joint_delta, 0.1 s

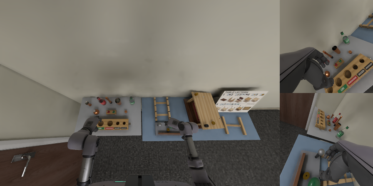R joints -21 14 105 42 -70 -66, 270 -271 184, -6 -10 -99, 44 89 -11, 39, tips 15 19 124, 23 74 125, 5 73 125, -11 40 66, -27 38 59. L joints -35 9 138 0 -70 0, 270 306 351, -7 12 -99, -99 7 8, 42, tips 15 -19 124, 23 -75 126, 5 -75 125, -11 -40 66, -27 -37 59. Torso joints 765. Base. Head 0 67. Camera 218 0 1074, 39 0 -92, 0 -100 0

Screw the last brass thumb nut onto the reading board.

R531511419553483371500t500500500i500499500m500500500r500500500l500500500 L500499500500500499499t500500500i500500500m500499501r500500500l500500500 B500500500 E501500
